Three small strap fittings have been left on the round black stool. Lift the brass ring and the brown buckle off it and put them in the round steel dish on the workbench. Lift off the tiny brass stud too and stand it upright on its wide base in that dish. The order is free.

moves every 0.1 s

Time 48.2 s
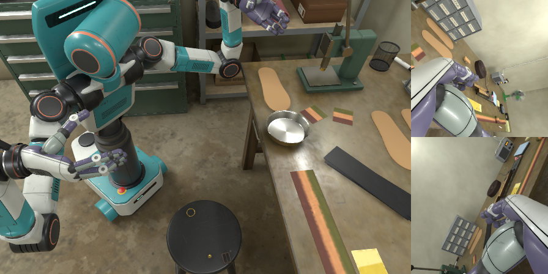C551 R449605337571491569570519431093t515490622i521603619m504605623r487605619l472601598e386687322 L543605449500483402407464506093t515510622i521397619m504395623r487394619l472399598e521686503

hold
Lm500501500
Li498500500m500515501r500508502l500502501
Li496500500m500539494r500536501l501519507
Li495500500m501557477r501558485l504543503
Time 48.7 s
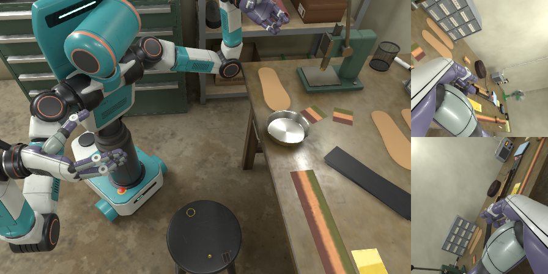C551 R449605337571491569570519431093t515490622i521603619m504605623r487605619l472601598e386687322 L543605449500483402407464506085t515510622i518397619m504423621r487418622l472410604e521686503

Lm502550466r503560464l509560482
Lm502529471r504537462l509548467
Lr503515473
Lm501503494r501502490l502505487
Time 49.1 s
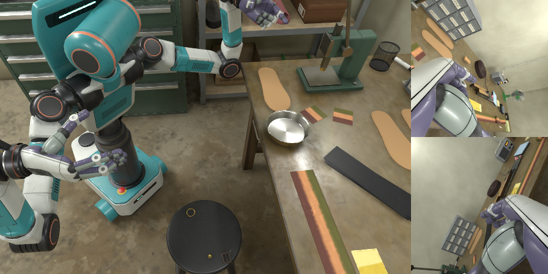C551 R449605337571491569570519431093t515490622i521603619m504605623r487605619l472601598e386687322 L543605449500483402407464506065t515510622i516397619m506463589r491467584l480466577e521686503

Lr500502494l502501494
L499506495502501499500t500496500i499503501
L497517486505503497500t500492500i499506502
L496528477507505495500t500490500i500509503r500500499
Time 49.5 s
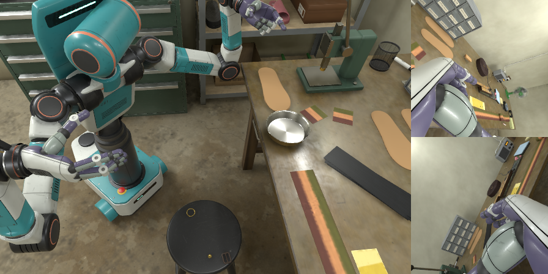C551 R449605337571491569570519431093t515490622i521603619m504605623r487605619l472601598e386687322 L542610445496488401406467507057t515504622i515401620m507464587r491469579l482467571e520688502

L495535471509506494500t500490499i500510502
R499499501 L495539468510506493500t500490496i500510497
L494539467511506492500t500489489i500510491
L492540467511507493500t500490487i500510486
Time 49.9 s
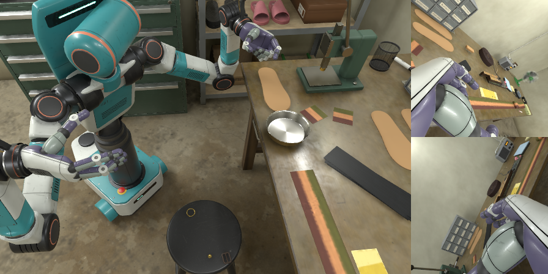C551 R449605337571491569570519431093t515490622i521603619m504605623r487605619l472601598e386687322 L540628430487504401404476512036t515490615i515415616m507464587r491468579l482467571e515699499

L492540467511507493500t501491489i501510487
L492540468511507493500i501504493e489518494
L491540469511507493500t501495497i501503497e489516494
L490541469511507493500t500499500i500499500
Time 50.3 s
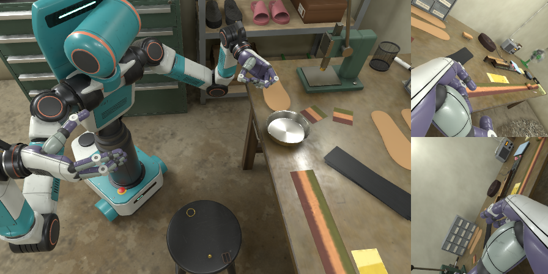C551 R449605337571491569570519431093t515490622i521603619m504605623r487605619l472601598e386687322 L536647416477522405403483519024t516482606i516422606m507464587r491468579l482467571e510707496

L489541469511506493500t500492499i501507498m500501497r500501497l501501498
L488541471511506493500t500499499i500500499m500500499r500500499l501500500
L487541472511507492500t500499499i500502499
L486542473511507492500t500493498i501509497m500501499r500500498l501500499
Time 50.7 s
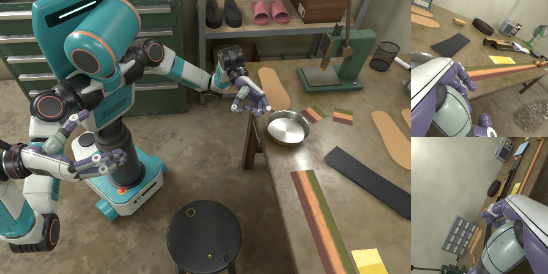C551 R449605337571491569570519431093t515490622i521603619m504605623r487605619l472601598e386687322 L530666403472541413404491527020t516479606i517424605m507464586r491468578l482468570e506713496

L484543474511507493500t500500499i500501500m500500501r500500501l500500501
R499499500 L483543476511506493500r500500501
L483544477511506493500r500500501
L481544480511506493500
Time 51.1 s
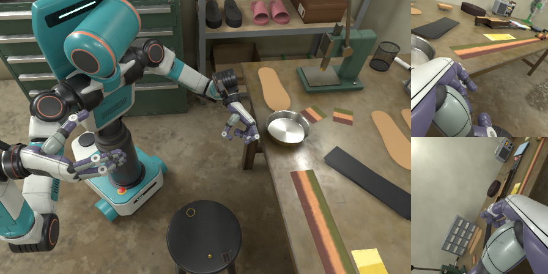C551 R449605337571491569570519431093t515490622i521603619m504605623r487605619l472601598e386687322 L522686392469558425407496535020t516479605i517425605m507464587r491469579l482468571e502716495

L480543482511507493500
R500500501 L478543483510507493500
L475544484511507493500
L473544487511507493500
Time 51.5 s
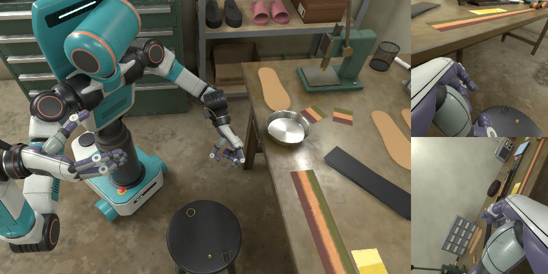C551 R449605337571491569570519431093t515490622i521603619m504605623r487605619l472601598e386687322 L512706386469573439411499545020t516479605i517425605m507464587r491469579l482468571e498720493

R499499500 L471543490511507492500
L468541494511506492500
L466540498511506493500
L463537503511507493500
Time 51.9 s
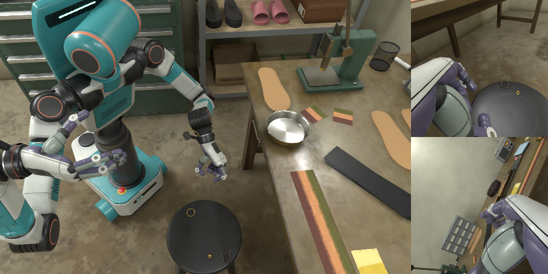C551 R449605337571491569570519431093t515490622i521603619m504605623r487605619l472601598e386687322 L498726384472585455415501553020t516479605i517425605m507464587r491469579l482468571e493725492

L461534507511507493500
L462528511510506493500
L465522513509506494500
L476513510506504496500
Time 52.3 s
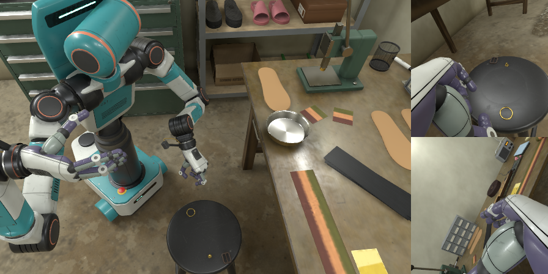C551 R449605337571491569570519431093t515490622i521603619m504605623r487605619l472601598e386687322 L482737389478593470421501561020t516479605i517425605m507464587r491469579l482468571e487729493

L490505505
hold
hold
hold
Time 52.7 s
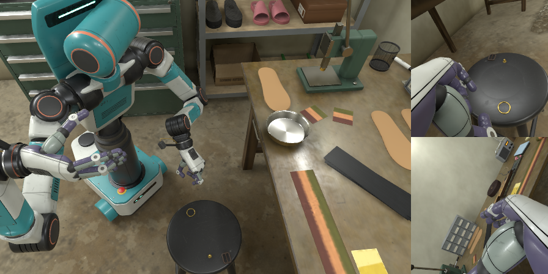C551 R448605337571491569570519431093t515490622i521603619m504605623r487605619l472601598e386687322 L481738390478593471421501561020t516479605i517425605m507464587r491469579l482468571e485729494

hold
hold
L501499497
L502500497
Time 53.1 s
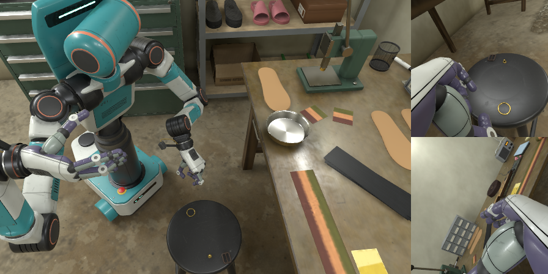C551 R449605337571491569570519431093t515490622i521603619m504605623r487605619l472601598e386687322 L482738389478593471421500561020t516479605i517425605m507464587r491469579l482468571e486729493

hold
hold
L499499501
L499500500
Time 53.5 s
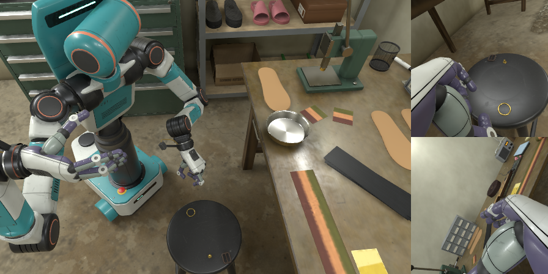C551 R449605337571491569570519431093t515490622i521603619m504605623r487605619l472601598e386687322 L482738389478593471421500561020t516479605i517425605m507464587r491469579l482468571e486729493

L498511494
L496527485e493505495
L495539480
L494543479
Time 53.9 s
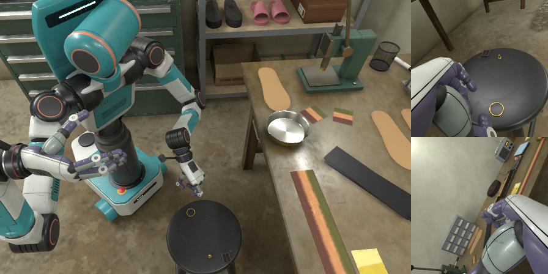C551 R449605337571491569570519431093t515490622i521603619m504605623r487605619l472601598e386687322 L480751383478593472421500561020t516479605i517425605m507464587r491469579l482468571e483731491

L495542484
L497537489500500500500
L498525495
hold
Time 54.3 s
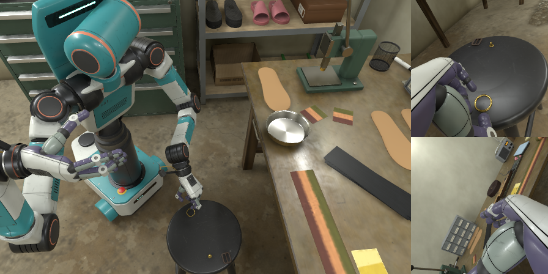C551 R449605337571491569570519431093t515490622i521603619m504605623r487605619l472601598e386687322 L479765378478593472421500561020t516479605i517425605m507464587r491469579l482468571e477734489

L500500500
hold
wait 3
L499499502
hold
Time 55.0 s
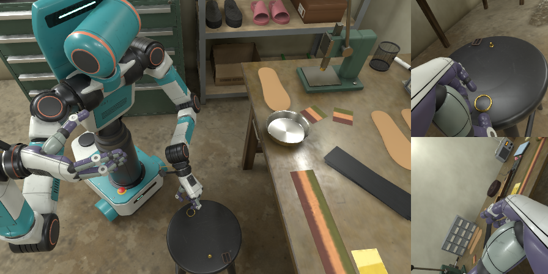C551 R449605337571491569570519431093t515490622i521603619m504605623r487605619l472601598e386687322 L479764379478593472421500561020t516479605i517425605m507464587r491469579l482468571e477734489

hold
hold
L505508494
L510517488e505499491
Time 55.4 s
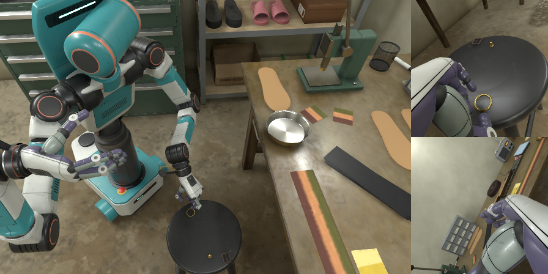C551 R449605337571491569570519431093t515490622i521603619m504605623r487605619l472601598e386687322 L480766378478593472421500561020t516479605i517425605m507464587r491469579l482468571e477734489

L509519490
L505517495
L501514498
L500510500
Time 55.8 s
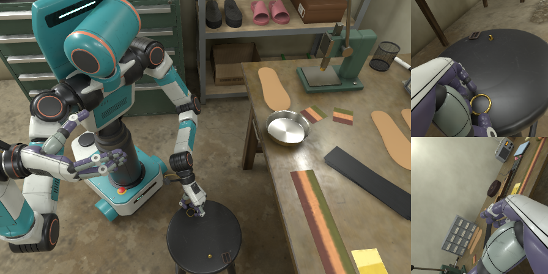C551 R449605337571491569570519431093t515490622i521603619m504605623r487605619l472601598e386687322 L482774375478593472421500561020t516479605i517425605m507464587r491469579l482468571e477734487

L500505501
L500503501
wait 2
Lt500497499i500503500
Lt500495499i500504500
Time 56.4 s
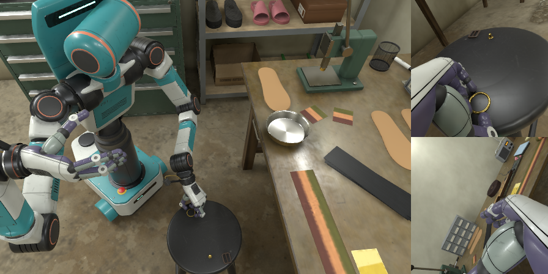C551 R449605337571491569570519431093t515490622i521603619m504605623r487605619l472601598e386687322 L482774375478593472421500561019t517479605i517425605m507464587r491469579l482468571e477734487

hold
Lt500496500i500504501
Li500504501
Lt500501500i500499500
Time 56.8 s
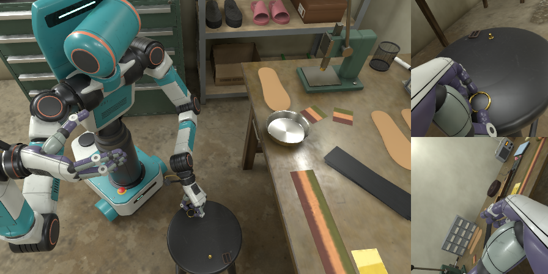C551 R449605337571491569570519431093t515490622i521603619m504605623r487605619l472601598e386687322 L483774375478593471421501561013t517474604i517429605m507464587r491469579l482468571e477734487

Lt500500499i500501499m500500499r500500498l501500499
Lt500498499i501503499m500502496r500501496l502501496
L499500501
L499497501t500497500i500504500m500502496r500501496l502501496
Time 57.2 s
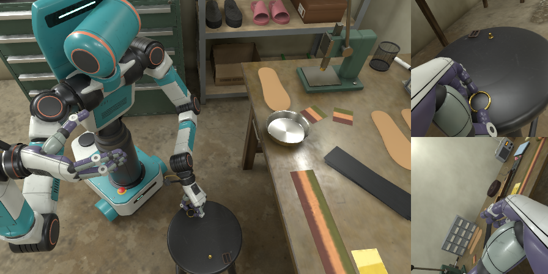C551 R449605337571491569570519431093t515490622i521603619m504605623r487605619l472601598e386687322 L482774375478593472421500561012t517474604i518430604m507465584r491469576l483469567e477734487

L499494501t500497499i500504500m500502496r500501496l501501496
L500491500t500498499i500502500m500502496r500501496
L500489500m500501496r500501496
L500487500r500501496l500499499
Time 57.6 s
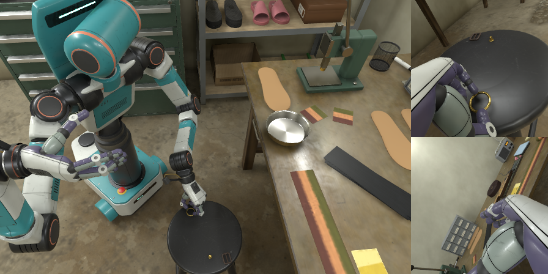C551 R449605337571491569570519431093t515490622i521603619m504605623r487605619l472601598e386687322 L482771375478593472421500561010t517474603i518431605m507467579r492470572l483470563e478734487

L500485500t500498500i500503499m500499498r500500497l500499500
L500483500m500499500
L500485500
hold
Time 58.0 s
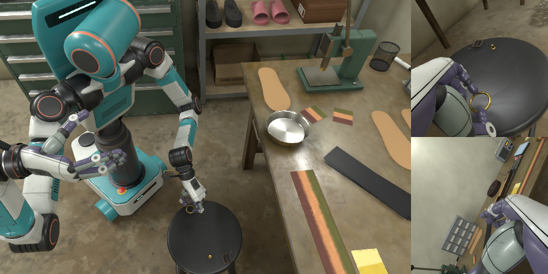C551 R449605337571491569570519431093t515490622i521603619m504605623r487605619l472601598e386687322 L482765375478593472421500561010t517474604i517431605m507467578r492470570l483469562e479734486

hold
hold
hold
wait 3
L499483500500498500500
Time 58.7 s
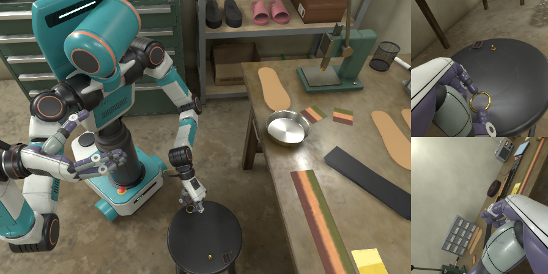C551 R449605337571491569570519431093t515490622i521603619m504605623r487605619l472601598e386687322 L482764375478593472421500561010t517474604i517431605m507466578r492470570l483469562e479734486

L499466500500496500500e506498491
L500454500500495500500
L502449501500495500500
L508448504500495500500
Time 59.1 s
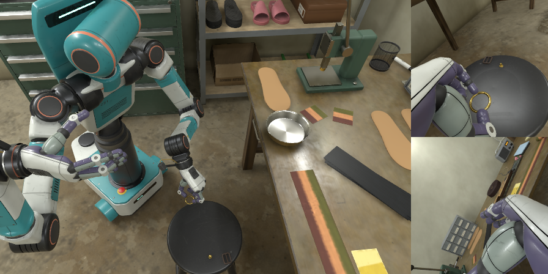C551 R449605337571491569570519431093t515490622i521603619m504605623r487605619l472601598e386687322 L483743375480593470416500555010t517474604i517431605m507466578r492470570l483469562e481733480

L516449506500494500500
L522452509501494500500t501497499i501504499e520490482
L527455511501494500500m500500499r500500498l501500500e523487485
L531458513500494500500t501496499i501505498m500500498r500500497l501500499e522486488
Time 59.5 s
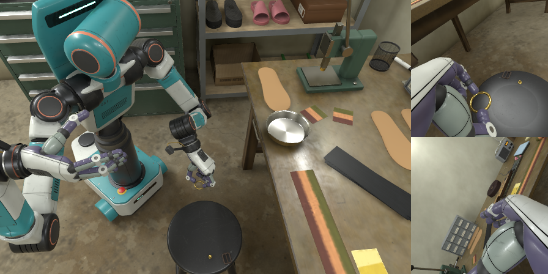C551 R449605337571491569570519431093t515490622i521603619m504605623r487605619l472601598e386687322 L494723379483593468412500547010t517474604i518431605m507466577r492470570l483469562e489729472

L532460514500494500500t500496499m500501497r500500496e522485490
L533461515500494500500t500497500i500503499m500500499r500500497
L534461516500494500500t500497499m500500501r500500499l500500502
L535462516501494500500e524479495
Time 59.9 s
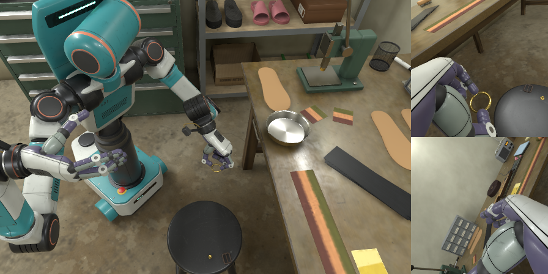C551 R449605337571491569570519431093t515490622i521603619m504605623r487605619l472601598e386687322 L508705386486593467408500538010t517474604i517431605m507467576r492470568l483469561e498722469

L535464517501494500500m500500502r500500501e533470505
L535465519500494500500e540461518
L536465520500494499500e539456526
L537466521501494499500e534453530
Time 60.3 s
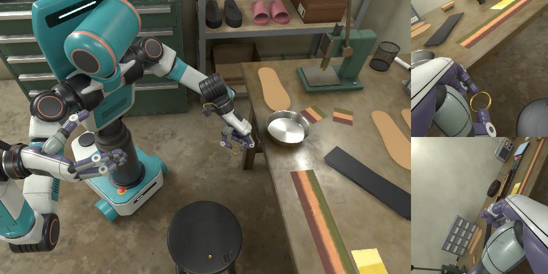C551 R449605337571491569570519431093t515490622i521603619m504605623r487605619l472601598e386687322 L525690395490594466405500530010t517474604i517431605m507467578r492470570l482469562e514706475

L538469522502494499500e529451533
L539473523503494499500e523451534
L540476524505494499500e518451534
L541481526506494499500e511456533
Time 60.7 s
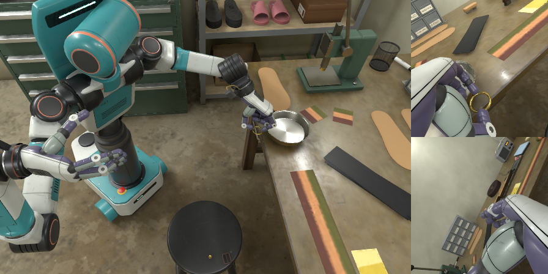C551 R449605337571491569570519431093t515490622i521603619m504605623r487605619l472601598e386687322 L542679405494596472402500521010t517474604i517431605m507467578r492470570l482469562e525684489

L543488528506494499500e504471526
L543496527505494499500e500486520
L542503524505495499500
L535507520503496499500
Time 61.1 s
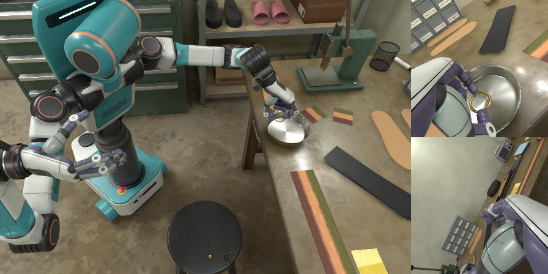C551 R449605337571491569570519431093t515490622i521603619m504605623r487605619l472601598e386687322 L561678417496598479401499513010t517474604i517431605m507467578r492470570l482469562e525675499

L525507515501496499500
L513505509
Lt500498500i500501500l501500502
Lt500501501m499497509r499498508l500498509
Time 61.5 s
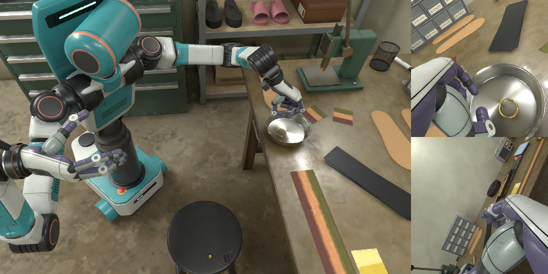C551 R449605337571491569570519431093t515490622i521603619m504605623r487605619l472601598e386687322 L566680420497598479401500510005t517470603i518434604m507467578r492470570l483469563e524676502

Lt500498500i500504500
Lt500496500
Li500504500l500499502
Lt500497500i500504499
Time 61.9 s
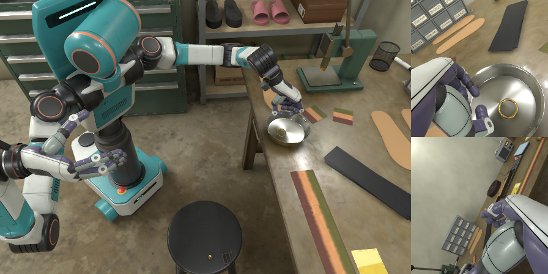C551 R449605337571491569570519431093t515490622i521603619m504605623r487605619l472601598e386687322 L566680420498598479401500510001t517467604i518438605m506464586r491468578l482468570e524676502

L501504499503500499500t500498500i501505499
L503511499507500499500t500498500i501505499
L503509499t500497500i500504499
Lt500497500i500504499
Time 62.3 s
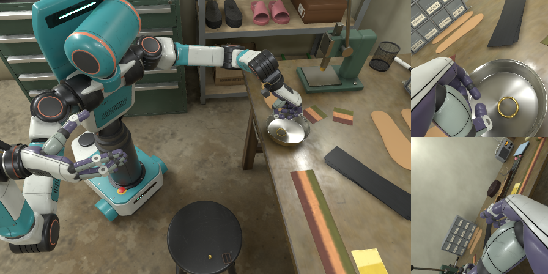C551 R449605337571491569570519431093t515490622i521603619m504605623r487605619l472601598e386687322 L567683420498599485401500510000t517464604i519443603m506464586r491468578l482468570e525676500

Lt500497500i500504499
Lt500497500
L500499500t500501500i499496501
L498493499t501505501i499492502
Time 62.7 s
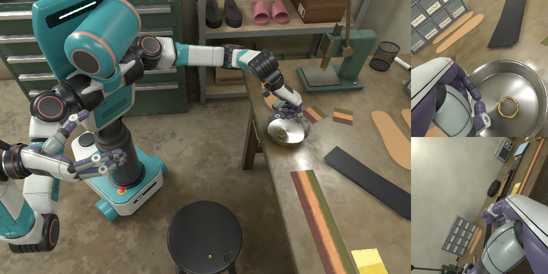C551 R449605337571491569570519431093t515490622i521603619m504605623r487605619l472601598e386687322 L567683420498599485401500510000t517462604i519444603m506464587r491468578l482468570e525676500

L494486496500499500500t500509500i498489502
L486485489499498500500t500510501i498489501
L477487481497498500500t499511501i498489501e505495484
L469492473495498500500t499508502i499492501e505493485
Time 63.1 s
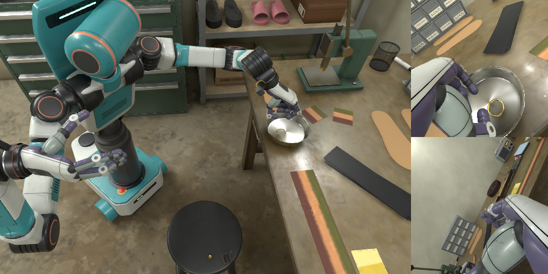C551 R449605337571491569570519431093t515490622i521603619m504605623r487605619l472601598e386687322 L559677413499598482400500507013t517475605i517430605m506464587r491468578l482468570e527674495

L464496468493497500500t499505499i499495500e505491484
L463502466491497501500t500502499i500498500e504493484
L463506466491497501500e503497482
L465510466491497501500e501504475
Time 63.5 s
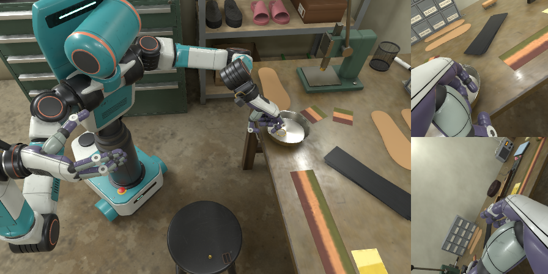C551 R449605337571491569570519431093t515490622i521603619m504605623r487605619l472601598e386687322 L543679397500595470400500502017t517478604i517427605m506464587r491468578l482468570e529672487

L466514465492497501500e501503474
L467519465495497500500e500504469
L469520466497497500500e499503466
L471524466498497500500e498502466
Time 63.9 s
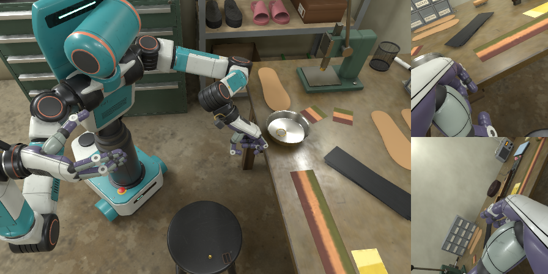C551 R449605337571491569570519431093t515490622i521603619m504605623r487605619l472601598e386687322 L529687382501593463400500498017t517478604i517427605m506464587r491468578l482468570e529673473

L474528466499497500500e495507464
L477532467500497500500e491514464
L480535469500497500500e489518466
L483536470500497500500e487519470
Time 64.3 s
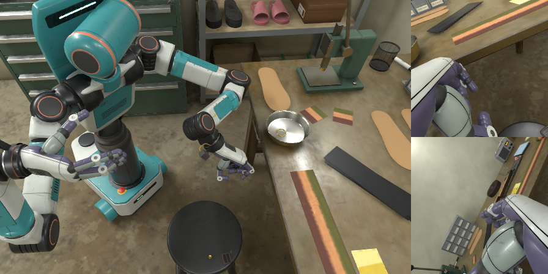C551 R449605337571491569570519431093t515490622i521603619m504605623r487605619l472601598e386687322 L521700369503593463400500493017t517478604i517427605m506464587r491468578l482468570e525678458

L485539471500497500500e486520472
L488540472499497500500e485519476
L491543474499497500500e484520478
L493543475499497500500e483519479
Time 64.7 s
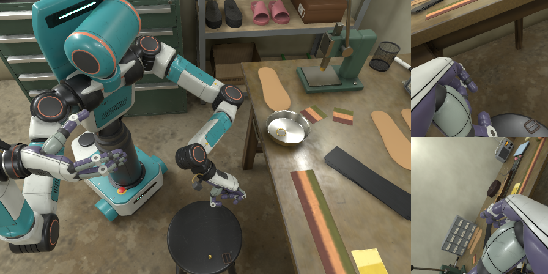C551 R449605337571491569570519431093t515490622i521603619m504605623r487605619l472601598e386687322 L515721355505593463401500488017t517478604i517427605m506464587r491468578l482468570e519687446

L494544476500497500500e482519480
L496544476500497500500e480518480
L497545477500497500500e479517480
L497545477499496500500e478516480
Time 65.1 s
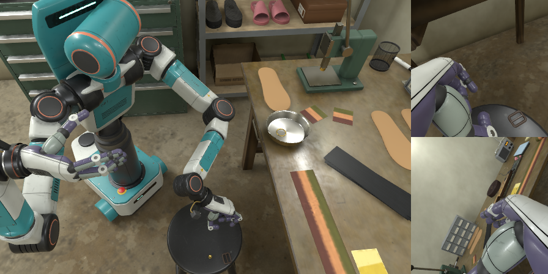C551 R449605337571491569570519431093t515490622i521603619m504605623r487605619l472601598e386687322 L514741344506593464401500483017t517478604i517427605m506464587r491468578l482468570e510695437

L498545476499496500500e476515478
L498542476500497500500e473512477
L496540477500497500500e470510476
L496532480
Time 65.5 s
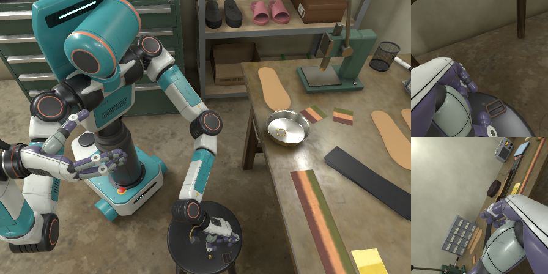C551 R449605337571491569570519431093t515490622i521603619m504605623r487605619l472601598e386687322 L512759334508593464402500478017t517478604i517427605m506464587r491468578l482468570e498700427

L496525484499498500500
L498513490
L499504497
hold
